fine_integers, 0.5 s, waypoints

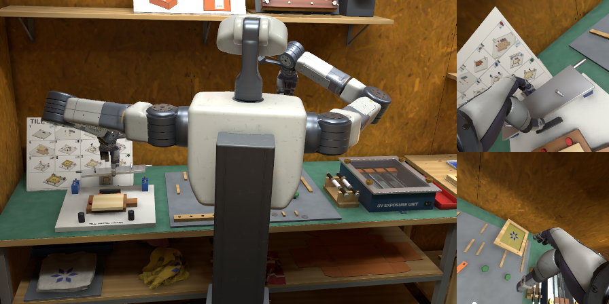R 612 -124 405, 0 0 -100, 100 0 0, 96, tips 15 -12 123, 21 106 124, 4 106 125, -13 107 122, -28 104 102. L 563 510 112, -2 0 -100, -98 -21 2, 59, tips 15 -9 124, 24 -83 126, 6 -83 125, -10 -42 56, -22 -42 51. Base. Camera -1159 2 869, 93 3 -36, 5 -100 4
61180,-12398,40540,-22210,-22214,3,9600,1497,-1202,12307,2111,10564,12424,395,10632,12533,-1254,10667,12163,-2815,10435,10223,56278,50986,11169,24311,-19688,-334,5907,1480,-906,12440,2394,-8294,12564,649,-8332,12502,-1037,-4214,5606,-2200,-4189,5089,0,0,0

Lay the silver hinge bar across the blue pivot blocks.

61162,-12489,40538,-22213,-22214,0,9600,1492,-1200,12307,2112,10562,12425,393,10631,12533,-1256,10666,12164,-2816,10434,10224,54645,52577,8727,24288,-19655,-381,4448,1784,-4006,11940,2254,-6624,12365,604,-6848,12193,-1058,-4236,5593,-2160,-4189,5074,-2,3,0
